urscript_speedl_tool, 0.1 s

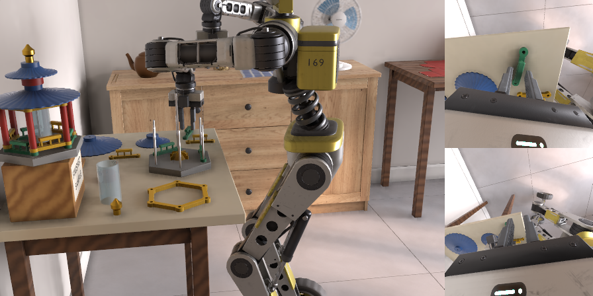R -44 345 1907, -1 100 0, 99 1 12, 22. L -131 524 1749, 0 100 0, 98 0 -19, 26. Base. Camera 1358, -1 33 94, 100 2 0

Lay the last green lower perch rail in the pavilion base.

speedl(in_tool([0.000, 0.000, 0.000, 0.00, 0.00, 0.00]), a=5) # right
rq_move(204) # right
speedl(in_tool([-0.004, -0.001, 0.001, 0.00, 0.00, 0.00]), a=5) # left
rq_move(254) # left
set_base([0.000, 0.000, 0.00])
